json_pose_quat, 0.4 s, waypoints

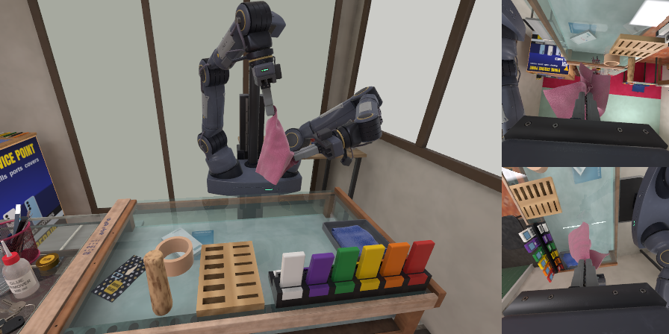R 476 -2 1293, 2 23 -97, -100 3 -2, 2. L 477 89 1158, 2 -92 -38, 100 3 -2, 2. Base. Camera 1122 -107 1405, -91 8 -40, 8 100 2
{"right": {"position": [0.476, -0.002, 1.293], "rotation": [0.088, -0.694, 0.711, 0.072], "gripper": 0.002}, "left": {"position": [0.477, 0.089, 1.158], "rotation": [0.392, 0.576, 0.600, -0.394], "gripper": 0.002}, "base": [0.000, 0.000, 0.000]}

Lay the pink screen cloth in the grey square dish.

{"right": {"position": [0.476, -0.002, 1.302], "rotation": [0.064, -0.703, 0.705, 0.062], "gripper": 0.004}, "left": {"position": [0.476, 0.087, 1.153], "rotation": [0.405, 0.580, 0.579, -0.406], "gripper": 0.004}}
